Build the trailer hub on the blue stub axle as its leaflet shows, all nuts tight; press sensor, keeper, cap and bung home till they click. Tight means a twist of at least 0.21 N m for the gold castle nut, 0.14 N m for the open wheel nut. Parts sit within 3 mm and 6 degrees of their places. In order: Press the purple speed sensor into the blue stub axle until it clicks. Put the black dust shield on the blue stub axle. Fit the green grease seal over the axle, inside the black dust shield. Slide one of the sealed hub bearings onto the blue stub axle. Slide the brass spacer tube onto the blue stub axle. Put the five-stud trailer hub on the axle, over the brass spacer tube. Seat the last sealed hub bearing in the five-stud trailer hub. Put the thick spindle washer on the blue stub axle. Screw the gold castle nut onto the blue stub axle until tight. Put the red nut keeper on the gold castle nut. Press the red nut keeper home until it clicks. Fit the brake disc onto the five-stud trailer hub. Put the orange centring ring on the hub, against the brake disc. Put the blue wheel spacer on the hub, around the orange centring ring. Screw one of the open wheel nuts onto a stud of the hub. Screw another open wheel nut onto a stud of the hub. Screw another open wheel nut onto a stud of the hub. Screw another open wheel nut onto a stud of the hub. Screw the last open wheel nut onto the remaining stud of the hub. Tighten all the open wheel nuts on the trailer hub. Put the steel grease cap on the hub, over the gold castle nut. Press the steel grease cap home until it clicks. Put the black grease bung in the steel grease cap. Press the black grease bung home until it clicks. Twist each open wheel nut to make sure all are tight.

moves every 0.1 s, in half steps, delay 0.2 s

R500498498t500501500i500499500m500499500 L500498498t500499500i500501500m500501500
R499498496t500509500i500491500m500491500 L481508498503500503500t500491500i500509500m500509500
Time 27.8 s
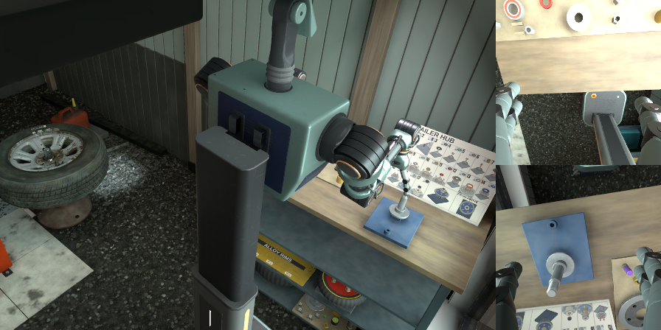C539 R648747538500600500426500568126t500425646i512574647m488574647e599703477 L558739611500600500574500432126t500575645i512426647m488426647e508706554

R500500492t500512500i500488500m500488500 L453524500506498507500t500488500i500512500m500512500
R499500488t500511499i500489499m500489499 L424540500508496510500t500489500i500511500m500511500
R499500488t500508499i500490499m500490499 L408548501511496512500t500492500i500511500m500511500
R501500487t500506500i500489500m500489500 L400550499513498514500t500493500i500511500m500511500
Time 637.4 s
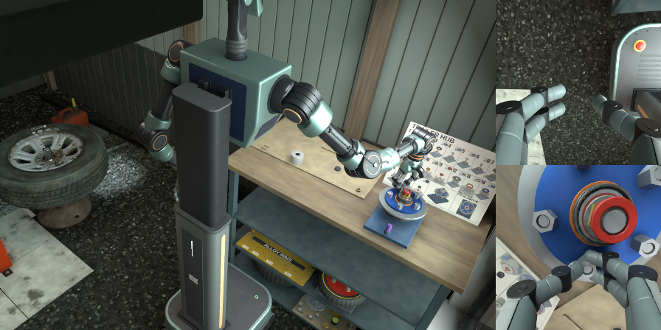C539 R675769559498600500406498467002t500498640i512515645m488518646e610709515 L444849606490599506574512433030t500524645i512477647m488477647e426725563

R509498496501500496500
hold
Rt500518488i500474486m500470485
R501504494
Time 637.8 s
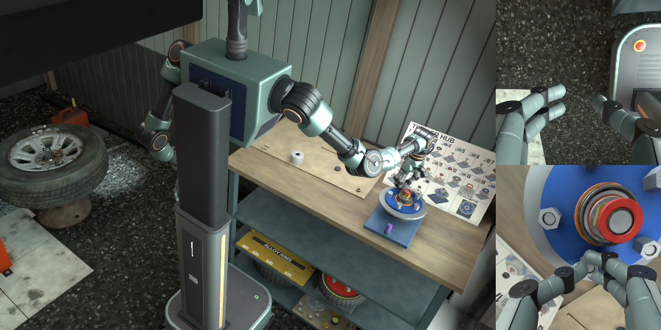C539 R677768559499600500405500468000t500502637i512514646m488518647e611708515 L444849606490599506574512433030t500524645i512477647m488477647e426725563

Rt500513492i500477489m500472487
Rt500500501i500488495m500483494
Rt500484507i500500499m500496499
Rt500480508i500504501m500499500
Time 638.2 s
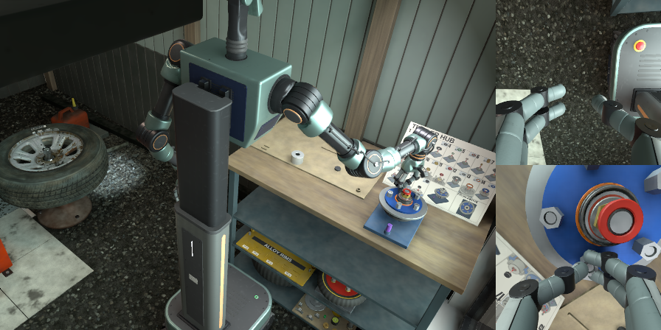C539 R677768559500600500405500468000t500502637i512514646m488518647e611709515 L444849606490599506574512433030t500524645i512477647m488477647e426725563

Rt500477509m500499499
Ri500504501
Rt500496501
Rt500501499i500502500m500496498
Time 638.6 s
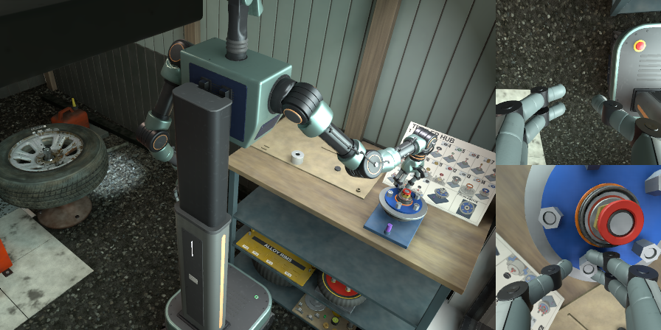C539 R677768559500600500405500468020t500482646i512517647m488520647e611709514 L444849606490599506574512433030t500524645i512477647m488477647e426726563

R495500495m500495498
R489500498
R487500499t500501500i500499500m500495499
hold
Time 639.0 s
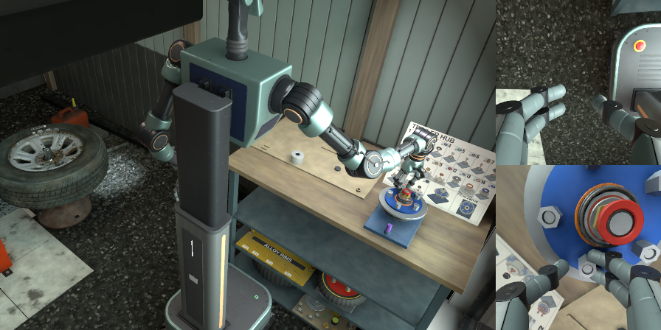C539 R676769559500600500405500468021t500481645i512519647m488518646e611709514 L444849606490599506574512433030t500524645i512477647m488477647e426726563

Rm500500501
Rm500502501
hold
hold
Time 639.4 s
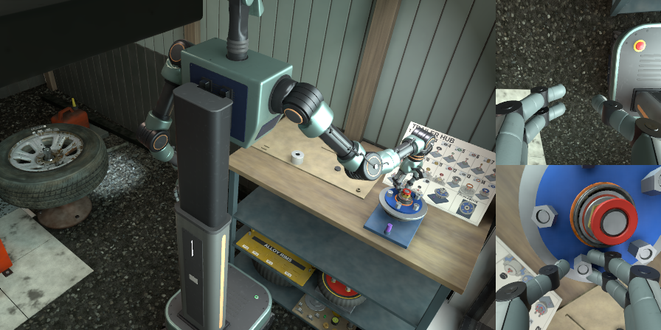C539 R675769559500600500405500468018t500481645i512518647m488516646e610710513 L444848606489599506574512433030t500524645i512477647m488477647e426725563

R496498499500490500500t500505500i500495500m500496500
R494498499500480500500
R494498499t500505500i500495500m500495500
R496496499500494500500t500501500i500499500m500499500
Rt500511496i500491497m500492497
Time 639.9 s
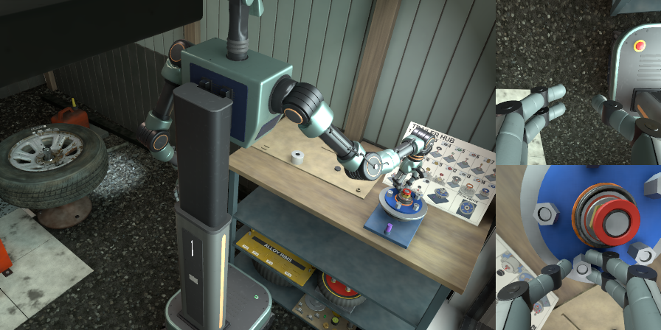C539 R675769559500600500408500462013t500485645i512515647m488514646e610710513 L444848606489599506574512433030t500524645i512477647m488477647e426725563

Rt500524487i500481491m500482492
Rt500533479i500474486m500474487
Rt500530481i500475487m500476488
Rt500526484i500477489m500478489
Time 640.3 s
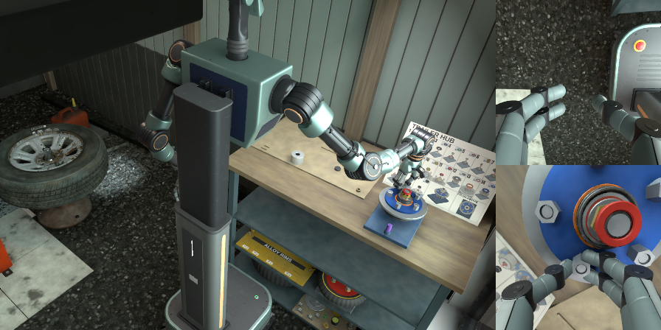C539 R675769559500600500409500459007t500488645i512512646m488512646e610710513 L444848606489599506574512433030t500524645i512477647m488477647e426725563

Rt500525485i500478489m500479490
R496498501502504498500t500524486i500479490m500480490
R496498501502516498500t500523487
R498498498502528498500i500480490m500481491
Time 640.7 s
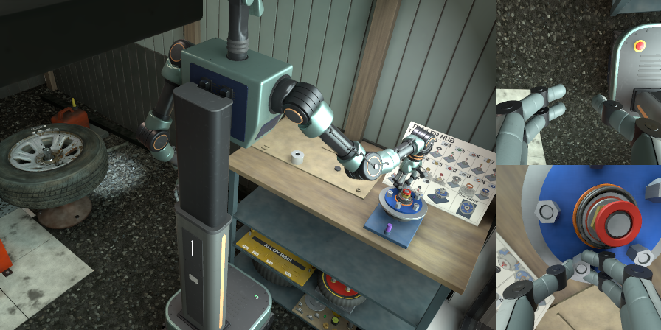C539 R675769559499600500409499459004t500490644i512512646m488511646e610710513 L444848606489599506574512433030t500524645i512477647m488477647e426725563

R498498498500534500500t500523487i500481491
R496498501500534500500t500522487m500481491
R496498501500524498500i500482491
Rt500523487m500478490
